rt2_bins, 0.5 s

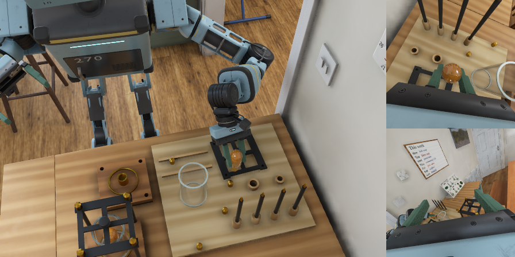R 516 -144 449, 75 66 -7, 63 -75 -20, 110. L 567 373 122, 58 11 -80, 20 -98 1, 36. Base. Camera 1162 147 1134, -59 9 -81, 17 99 -1

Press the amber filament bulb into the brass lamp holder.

0 128 128 128 128 128 128 0 85 47 136 130 128 87 255 128 128 128
